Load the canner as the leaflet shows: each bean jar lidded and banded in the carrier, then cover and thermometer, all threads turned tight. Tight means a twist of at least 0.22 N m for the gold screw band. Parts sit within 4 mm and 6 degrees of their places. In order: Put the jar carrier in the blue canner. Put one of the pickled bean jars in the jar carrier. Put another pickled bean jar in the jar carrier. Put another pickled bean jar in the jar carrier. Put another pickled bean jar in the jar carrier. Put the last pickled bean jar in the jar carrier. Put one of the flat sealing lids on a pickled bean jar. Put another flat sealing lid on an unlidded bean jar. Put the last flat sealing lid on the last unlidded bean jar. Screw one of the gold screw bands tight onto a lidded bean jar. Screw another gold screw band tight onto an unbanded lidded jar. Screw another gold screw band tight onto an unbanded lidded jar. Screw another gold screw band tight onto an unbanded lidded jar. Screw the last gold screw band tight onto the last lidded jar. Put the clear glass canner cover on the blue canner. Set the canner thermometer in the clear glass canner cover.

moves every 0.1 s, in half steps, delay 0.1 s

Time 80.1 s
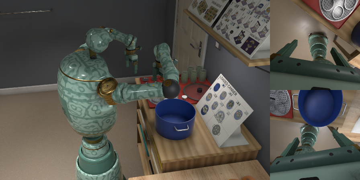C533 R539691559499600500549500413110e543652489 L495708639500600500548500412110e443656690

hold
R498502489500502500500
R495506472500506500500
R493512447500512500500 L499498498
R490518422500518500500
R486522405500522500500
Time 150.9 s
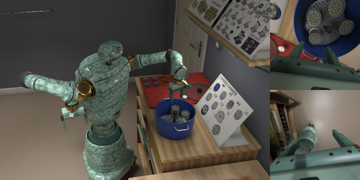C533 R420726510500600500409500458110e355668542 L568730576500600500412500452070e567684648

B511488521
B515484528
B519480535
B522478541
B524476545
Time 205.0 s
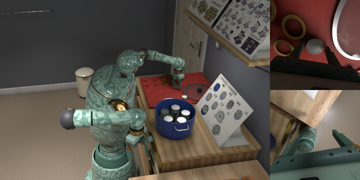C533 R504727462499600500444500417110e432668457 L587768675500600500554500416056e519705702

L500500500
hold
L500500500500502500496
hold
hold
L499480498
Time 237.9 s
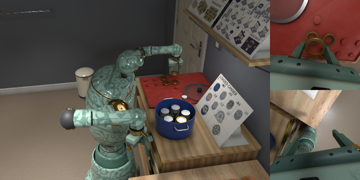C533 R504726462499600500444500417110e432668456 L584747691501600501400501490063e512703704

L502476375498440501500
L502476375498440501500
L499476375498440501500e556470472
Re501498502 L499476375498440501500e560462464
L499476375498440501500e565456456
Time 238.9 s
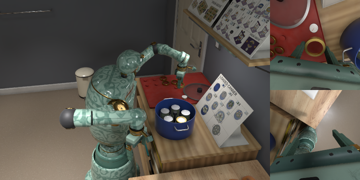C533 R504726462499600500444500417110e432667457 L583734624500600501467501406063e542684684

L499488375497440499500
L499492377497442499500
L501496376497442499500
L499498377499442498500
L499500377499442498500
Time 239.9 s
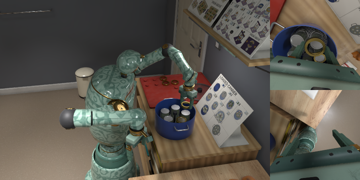C533 R504727462499600500444500417110e432667457 L582736564500600501563501423063e557667630

L499526498
hold
hold
hold
hold
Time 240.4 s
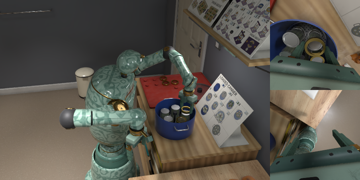C533 R504727462500600500444500417110e432668457 L582741561500600500565500424063e559670628

L498504501
L497508502
L498508501
L498508501
L498508501
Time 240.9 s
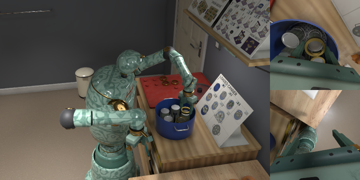C533 R504727462499600500444500417110e432668457 L582743562500600500565500424063e559670628

L500508500
L500508500
L500510500
L497510499
L497508499
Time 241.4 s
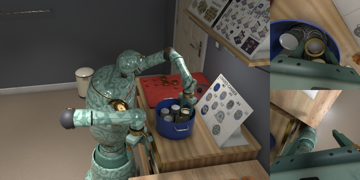C533 R504727462499600500444500417110e432668457 L582746562500600500565500424063e560672628

L500508500
L500508500
L500500500
hold
hold
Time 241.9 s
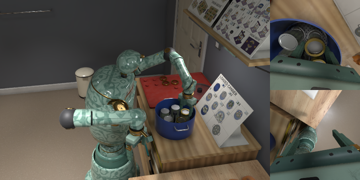C533 R504727462499600500444500417110e432668457 L582746562500600500565500424063e560672628

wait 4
L498502501
L499506503500502500500
L501508502500514500500
L501510502500534500500
L499510503500566500500
L499510503500594500500
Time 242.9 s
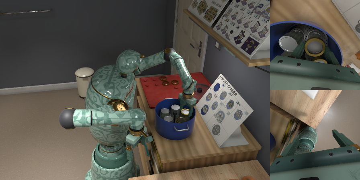C533 R504726462500600500444500417110e432667457 L582746562500600500555500417063e561674629

L499510503500608500500
L499510503500610500500
L499510503501610502500
L499508503501612502500
L501510502500610500500
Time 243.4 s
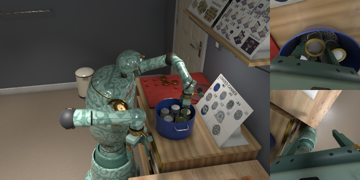C533 R504727462500600500444500417110e432668457 L582746562500600500463500407063e564684632

L501510502500608500500
L501508502501610502500
L499508503501610502500
L498508501498610501500
L498510501498610501500
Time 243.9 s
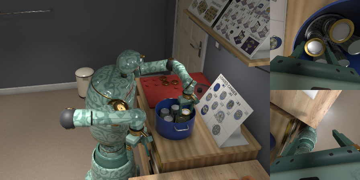C533 R504727462500600500444500417110e432668457 L582746562500600500401500485063e566695633

L498510501501610502500
L498508501501610502500
L499508503499610503500
L498510501499610503500
L498510501501610502500
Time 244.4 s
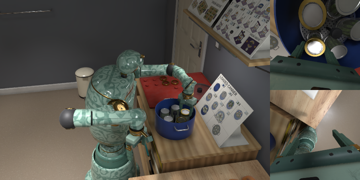C533 R504727462500600500444500417110e432668457 L582746562500600500436500577063e567705632

L498510501501610502500
L498510501501610502500
L498510501500608500500
L498510501499610503500
L498510501499610503500
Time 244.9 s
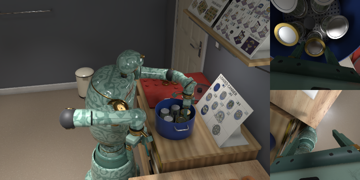C533 R504726462500600500444500417110e432668457 L582746562501600500533500594063e566714629

L500510500498610501500
L500510500498608501500
L500510500498592501500
L500510500499570503500
L500510500501540502500
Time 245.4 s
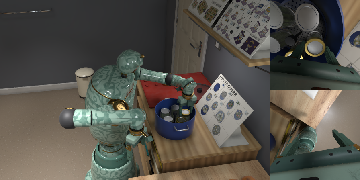C533 R504726462500600500444500417110e432668457 L582747562501600500597499525063e565721626

hold
hold
L500500500500500500510
L500500500500500500507
hold
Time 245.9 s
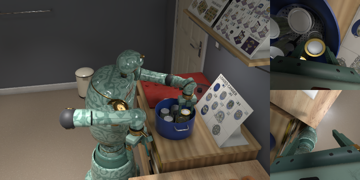C533 R504727462500600500444500417110e432668457 L582747562501600500600499508068e565722626

hold
L498496501500496500500
L500490500500478500500
L498482501500454500500e508452516
L498476501500426500500e511422527
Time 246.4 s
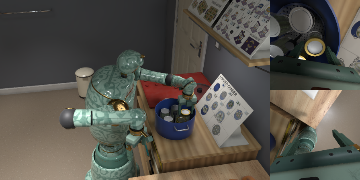C533 R504726462500600500444500417110e432668457 L582746562501600500599499515070e565720626

L500476500500404500500e509422523
L500486500500396500500
L500494500500396500476
L500498500499396498500
L500498500499396498500
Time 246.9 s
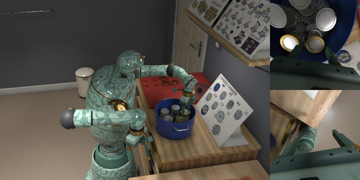C533 R504727462499600500444500417110e432668457 L582742562500600501552499585062e567703631

L498498501500398500500
L500498500500396500500
L499498498500396500500
L497498499500394500500
L498498501500396500500
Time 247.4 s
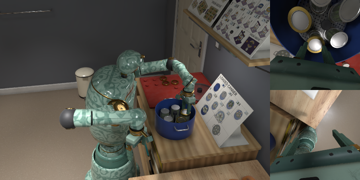C533 R504727462499600500444500417110e432668457 L582742561500600500457500590046e566692632

L500498500500396500500
L500502500500396500500
L499506498500398500500
L499508498500408500500
L500506500500426500500
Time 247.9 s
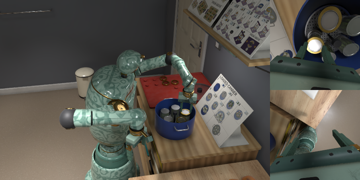C533 R504727462499600500444500417110e432668457 L582743561500600500401500513046e563681632

L498504501500458500500
hold
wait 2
L498504501
L498510501
L498516501500508500500
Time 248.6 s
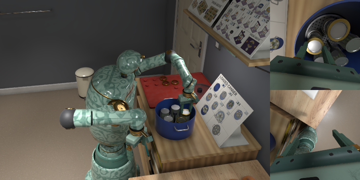C533 R504727462500600500444500417110e432668457 L582744561500600500403500477046e562678631

L498522501501524502500
L498526501501550502500
L499530503501580502500
L499532503501598502500
L501532502501604502500
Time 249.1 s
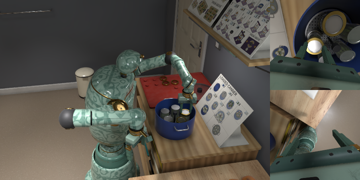C533 R503726462500600500444500417110e432668457 L582744561500600500401500513046e564682632

L502532503501604502500
L502532503500606500500
L504532502500606500500
L504532502501604502500
L506532501501606502500
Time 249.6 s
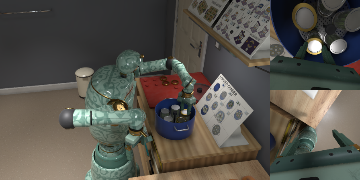C533 R503726462500600500444500417110e432668457 L581744562500600500454500589046e566693632

L504532499498604501500
L503532501498604501500
L503532501501606502500
L502532499501606502500
L502532499499604503500
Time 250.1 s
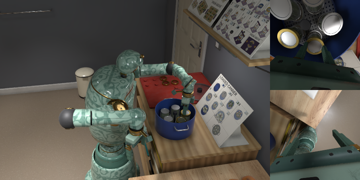C533 R503726462500600500444500417110e432668457 L582744562501600500548499588046e567702632

L501532497499598503500
L499532498499586503500
L499532498499572503500
L500534500501554502500
L500534500501544502500
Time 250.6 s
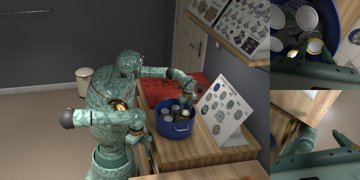C533 R503726462500600500444500417110e432668457 L582744562501600500597499524046e567710630

L500536500499542503500
L499536498499536503500
L499534498501526502500
L497534499502520503500
L497534499502518503500
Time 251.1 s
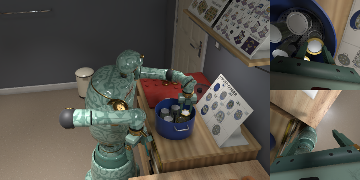C533 R503726462500600500444500417110e432668457 L582744562501600500600499492046e567713629

L497532499499516503500
L497534499499516503500
L497534499501514502500
L497534499502510503500
hold
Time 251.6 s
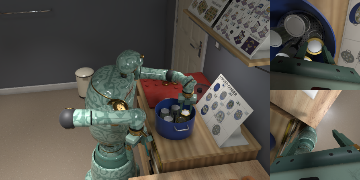C533 R503726462500600500444500417110e432668457 L582744562501600500598499481046e567714628

hold
L500496500499504503500
L498486501499502503527e503472508
L496454512498496501500
L493426532500484500500
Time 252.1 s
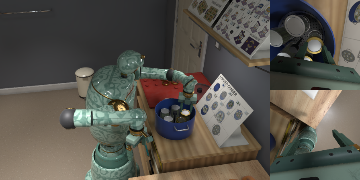C533 R504727462499600500444500417110e432668457 L582742562500600500598500480064e567708630

L490442567500462500500
L486478601500440500500
L484494622500430500500
L483498625501428502500
L483500625501426502500
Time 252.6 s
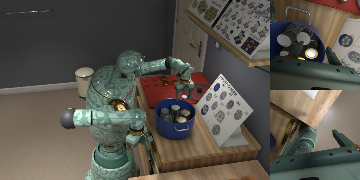C533 R504726462500600500444500417110e432668457 L579732582501600500598499520073e564697651

L482502623501428502500
L483504625501428502500
L482506626501426502500
L482510626501426502500
L483514625501426502500
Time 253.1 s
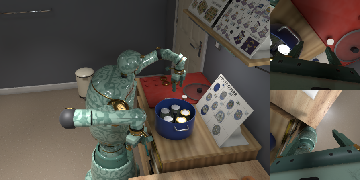C533 R504726462500600500444500417110e432668457 L575733616500600499562500578073e547694681

L483516625501426502500
L482516623503428501500
L482518626504428502500
L482516626501428502500
L482516626501426502500
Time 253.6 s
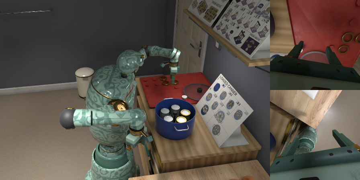C533 R504726462500600500444500417110e432668457 L571737649500600499497501600073e521698701

L482516626503426501500
L482516626503428501500
L481516624503428501500
L481518624503426501500
L482520623503428501500
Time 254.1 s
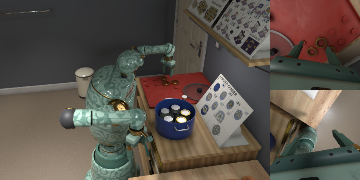C533 R504726462500600500444500417110e432668457 L567741683500600499434501575073e500704707

L484530615504434502500
L486546597503444501500e475512502
L489568566503462501500e479514502
L493578536503480501500e487510502
L497568517
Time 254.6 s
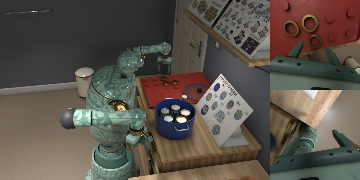C533 R504727462499600500444500417110e432668457 L563752710500600499404500529073e491707708

L497550507502498499500
L498526501
hold
hold
hold
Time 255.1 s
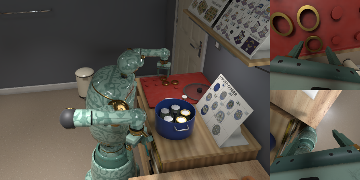C533 R504726462500600500444500417110e432668457 L563764712500600500403500526073e490707708

L504508502
L507518503
L504522502
L501520502
L498520501
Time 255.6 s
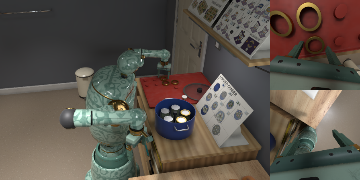C533 R504726462499600500444500417110e432668457 L564768712500600500403500526073e491707708

L500518500
L500510500
hold
hold
L500498500502500499460
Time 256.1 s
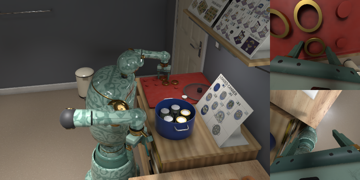C533 R504726462500600500444500417110e432668457 L564771712500600500403500526073e492707708

L500498500502500499460
L500500500500500500460
L500500500500500500490
L500500500500500500490
L499498498500500500490
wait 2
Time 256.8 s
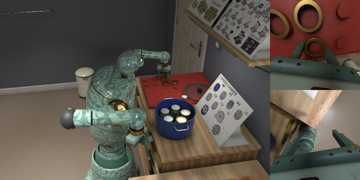C533 R504726462499600500444500417110e432668457 L564771712500600500403500526063e491707708

hold
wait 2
L500480500
L500458500
L500430493500496500500
L498414479498492501500
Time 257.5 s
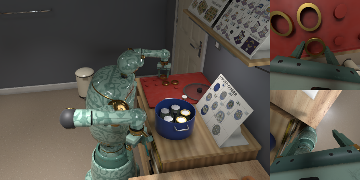C533 R504726462499600500444500417110e432668457 L564764712501600500403500526063e491707708

L496422445499480503500
L495442411499466503500
Re499500498 L496460391501458502500e514498500
L494470381498454501500e523498499
L494476378498452501500
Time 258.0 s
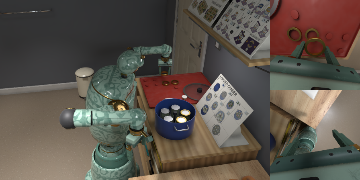C533 R504726462499600500444500417110e432668457 L563747691501600501400501498063e492705708

L493478379498452501500
L493476376498452501500
L492476375498452501500
L493476376498452501500e583484483
L493476376498452501500e592474471
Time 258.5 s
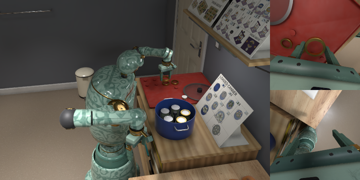C533 R504726462499600500444500417110e432668457 L560741658501600501411501454063e506703706

L492476375498452501500e595466465
L492476375498454501500
L493476376498454501500
L491476376497452499500
L491478376497452499500
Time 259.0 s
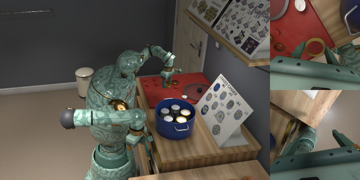C533 R504726462499600500444500417110e432668457 L558735625500600502440501420063e532693694

L492484377498452501500
L493490376498454501500
L492494377497454499500
L490498379497454499500
L492498377497454499500e539466384
